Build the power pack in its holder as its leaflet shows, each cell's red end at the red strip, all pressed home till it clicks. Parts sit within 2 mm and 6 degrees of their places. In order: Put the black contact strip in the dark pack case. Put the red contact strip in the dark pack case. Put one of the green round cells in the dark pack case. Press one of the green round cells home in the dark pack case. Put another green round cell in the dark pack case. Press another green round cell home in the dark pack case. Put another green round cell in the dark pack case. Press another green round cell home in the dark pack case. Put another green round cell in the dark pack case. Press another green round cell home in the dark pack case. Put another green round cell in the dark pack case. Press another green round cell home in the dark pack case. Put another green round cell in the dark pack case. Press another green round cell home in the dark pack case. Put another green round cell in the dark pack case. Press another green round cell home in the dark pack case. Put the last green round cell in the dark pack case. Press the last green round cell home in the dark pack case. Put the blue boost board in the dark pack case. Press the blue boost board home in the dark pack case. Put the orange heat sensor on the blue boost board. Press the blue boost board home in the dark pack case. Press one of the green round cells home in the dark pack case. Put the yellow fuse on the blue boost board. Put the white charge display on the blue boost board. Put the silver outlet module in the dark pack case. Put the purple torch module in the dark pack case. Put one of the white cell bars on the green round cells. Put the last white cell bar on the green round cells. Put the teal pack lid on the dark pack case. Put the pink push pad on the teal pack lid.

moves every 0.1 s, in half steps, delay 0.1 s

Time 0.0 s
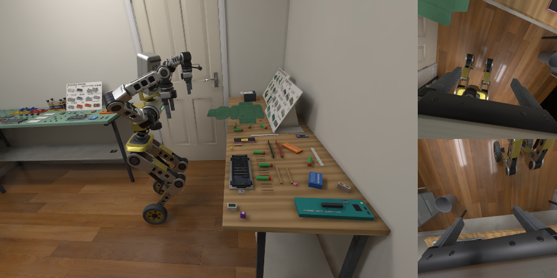C528 R436593508500600500500500600110e371566494 L456586591500600500500500400110e418548650

hold
B500500494
B500500479
R498500499 B500500461
B500500451
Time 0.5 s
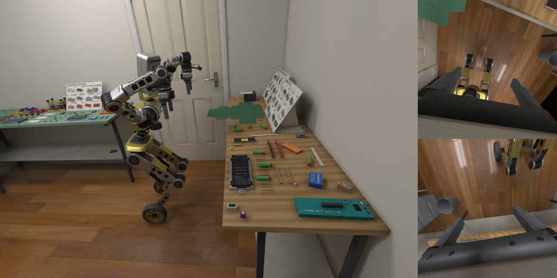C528 R432593505500600500505500600110e368566494 L456586588500600500496500400110e420548649

R498500499 L500500497 B500500452
B500500464
L500500500 B500500482
R502500501 L500500503 B505500496
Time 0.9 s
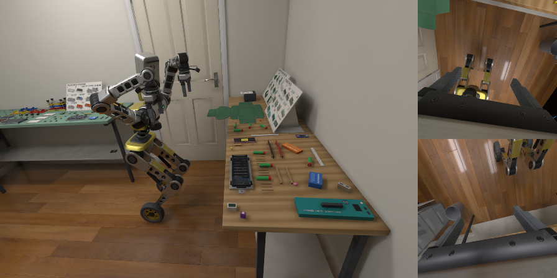C528 R419593498501600500517500599110e353566496 L453586577500600500483500401110e425548642

B515500502
B527500502
B538500500
B548500500
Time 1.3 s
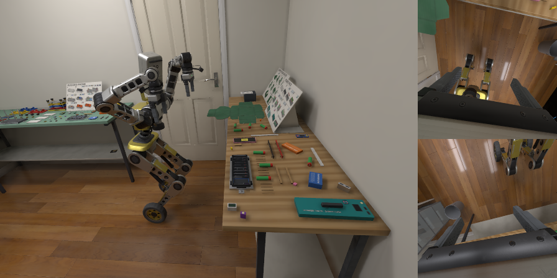C528 R427593497501600500517500599110e359566495 L461586576500600500484500401110e431548641

B556500500
B561500500
B564500500
B565500500
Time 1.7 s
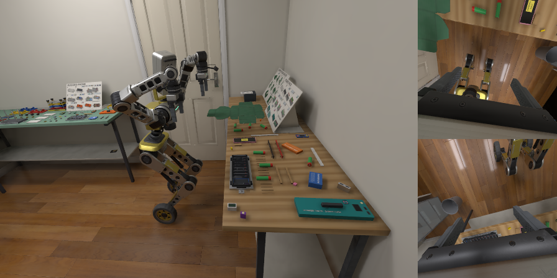C528 R452593493500600500517500599110e381566491 L485586572500600500484500401110e454548637

B565500500
B562500500
B557500500
B550500500
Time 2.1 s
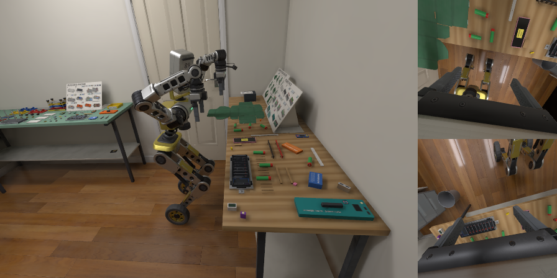C528 R479593488500600500517500599110e409566486 L513586567500600500484500401110e482548632

B541500500
B531500501
B520500501
B509500501
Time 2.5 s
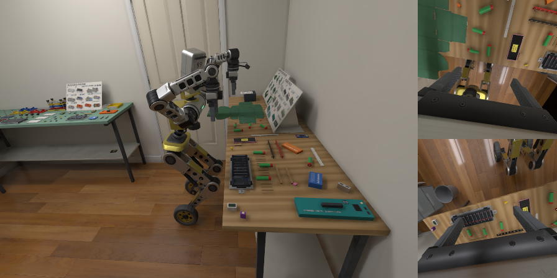C528 R496593486500600500517500599110e428566483 L529586565500600500484500401110e500548629

B501500507
B499500521
R502500501 B500500538
L503500502 B501500552
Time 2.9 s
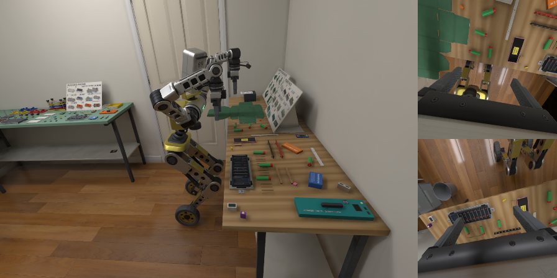C528 R500593488501600500513500599110e433566482 L531586568500600500488500401110e501548630

R503500502 B501500562
B500500568
B500500569
L499500502 B500500566
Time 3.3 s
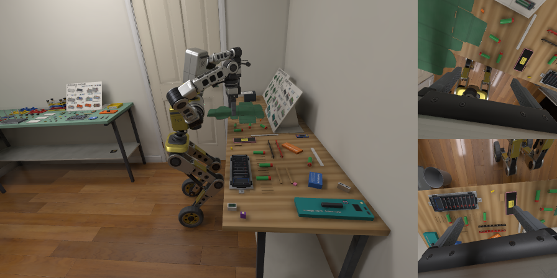C528 R520593500500600500494500600110e453566481 L534586584500600500507500400110e493548639

B500500559
L500500500 B500500548
B500500534
R500500497 B500500518
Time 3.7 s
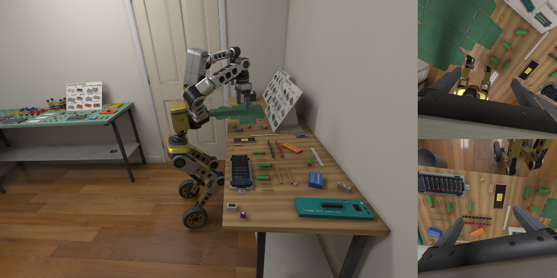C528 R534593513500600500477500597110e472566484 L534586598500600500523500403110e484548647

L500500497
hold
R498500499
hold
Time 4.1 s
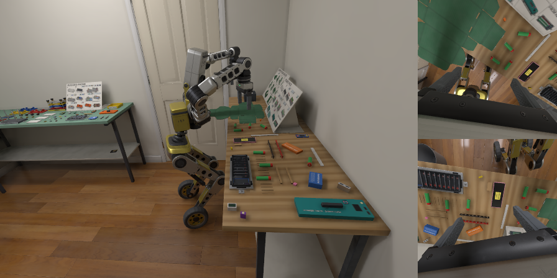C528 R535593514500600500475500597110e476566484 L534586600500600500525500403110e482548647

hold
R503504500500502500460
R515518493500514500460
R531538487500532500460
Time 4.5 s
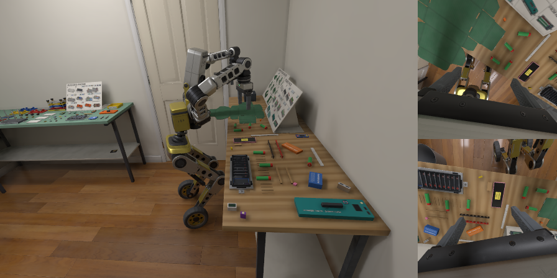C528 R536594514501600500477500597086e476566484 L534586600500600500525500403110e482548647

R549562483500560500460
R559576478500586500461e520486514
R561578477500600500500e525480520
R558572477498604499500e536494508
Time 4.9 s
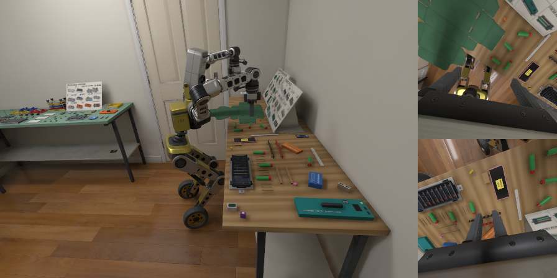C528 R546608510500600500527500596022e479565485 L534586600500600500525500403110e482548647

R557570479498604499500e541500504
R557572479501604498500e544506504
R558574477500602497500e550508506
R561576477498600499500
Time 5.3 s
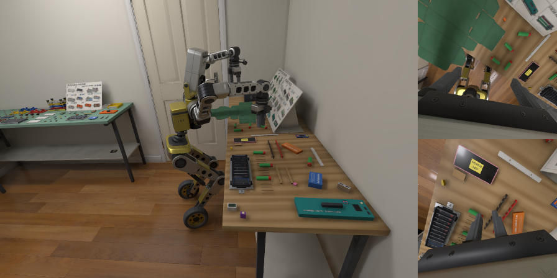C528 R559623505500600500587500550022e488564487 L534586600500600500525500403110e482548647

R559576478500588500500
R553572481501572498500
R535556485500542497500
R516536494500516497500
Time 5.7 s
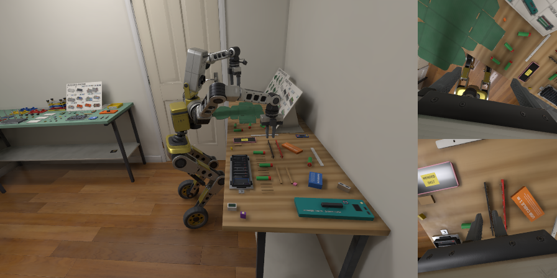C528 R570639501499600500600501493022e500566490 L534586600500600500525500403110e482548647

R506520499
R502510501
hold
R500500500
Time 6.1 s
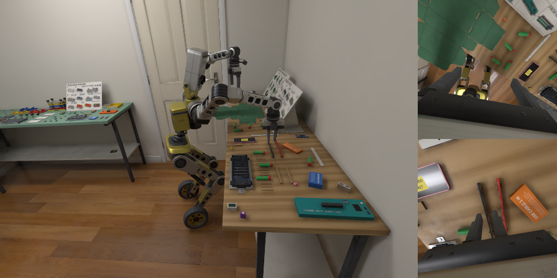C528 R571643500500600500599500490022e503568490 L534586600500600500525500403110e482548647

hold
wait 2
R495520494
R491536489
R490538490
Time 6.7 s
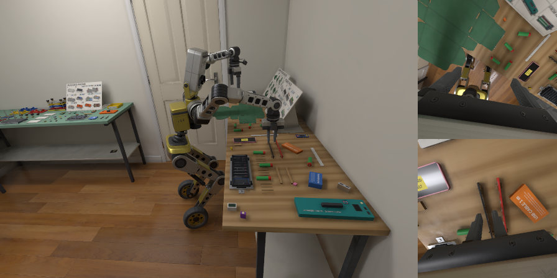C528 R571645500501600500599499490022e503568490 L534586600500600500525500403110e482548647

R493530495499502502500
R498520499
R500510500500500500500
R500504500
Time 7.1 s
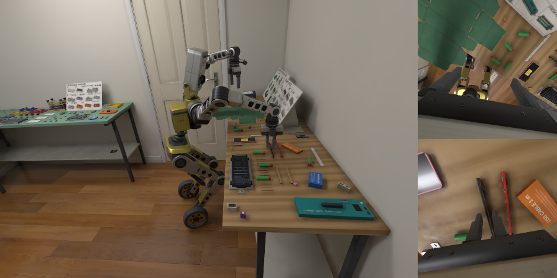C528 R570651498500600500599500489022e504570488 L534586600500600500525500403110e482548647

hold
hold
R500500500500500500478
hold
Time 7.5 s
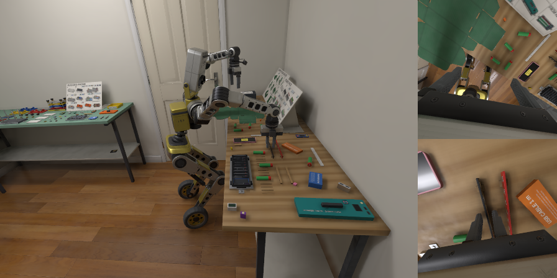C528 R570652498500600500599500489021e504570488 L534586600500600500525500403110e482548647

hold
hold
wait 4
R500476500
R497452498
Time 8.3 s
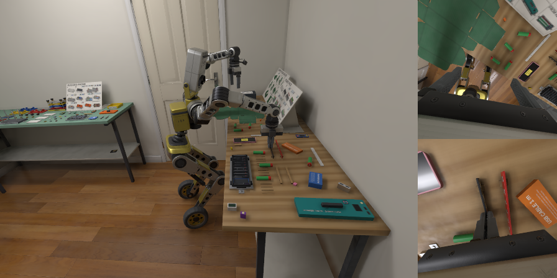C528 R570652498500600500599500489003e504570488 L534586600500600500525500403110e482548647

R479426488e461474504
R456420472e438474498
R428442452e417484486
R408476440e403496478
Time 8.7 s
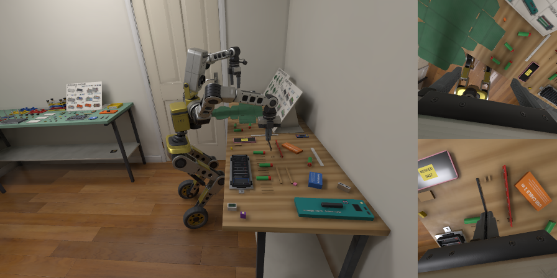C528 R563636494501600500599499489003e495566488 L534586600500600500525500403110e482549647

R398494433e399502480
R396498432e396520478
R396500432e396532481
R396502432e397550479
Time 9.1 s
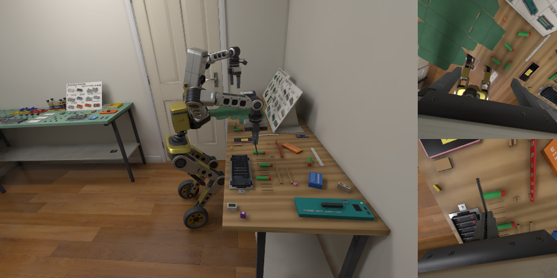C528 R542635480501600500599499489003e473567483 L534586600500600500525500403110e482548647

R395500431499498502500e399558483
R397502435e406566488
R413512443e426560494
R433524456e449538503
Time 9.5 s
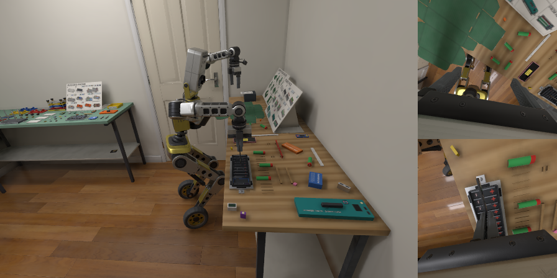C528 R520635466501600501599499490003e451579480 L534586600500600500525500403110e482548647

R461528472
R482524490
R497518498
R500510500
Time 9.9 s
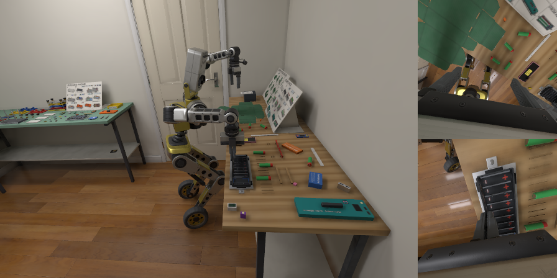C528 R513641461500600500599500490003e443585480 L534586600500600500525500403110e482548647

hold
hold
hold
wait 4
R500518500
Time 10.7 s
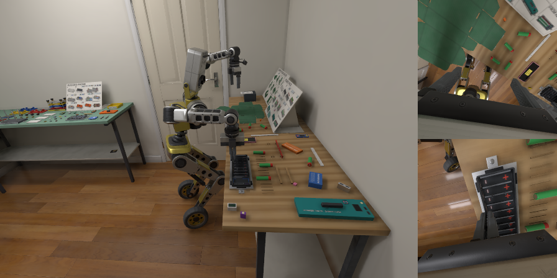C528 R513641461500600500599500490003e443585480 L534586600500600500525500403110e482548647

R499534502500502500500
R500528503
R502512501
R500504500
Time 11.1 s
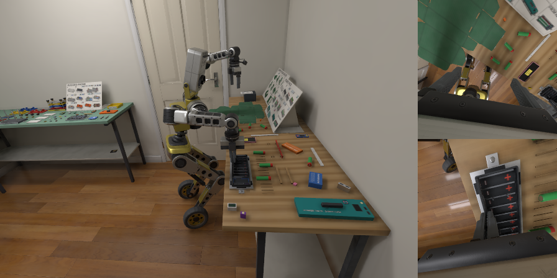C528 R513646461500600500599500489003e443586480 L534586600500600500525500403110e482548647

R496502499
R497506500
R499510502
R500512500
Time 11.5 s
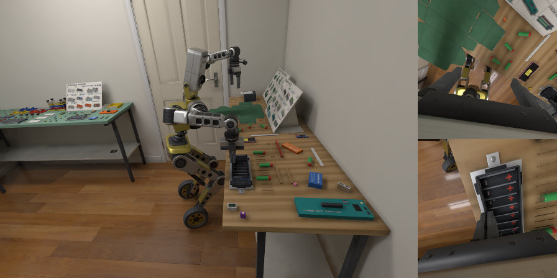C528 R513648461500600500599500489003e443586480 L534586600500600500525500403110e482548647

R501512498
R501508498
R500504500
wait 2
R500502500
R500500500499500502511
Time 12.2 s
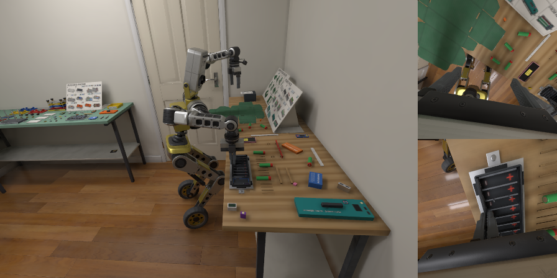C528 R513649461500600500599500489003e443587479 L534586600500600500525500403110e482548647

hold
R500498500500500500500
hold
R501494498
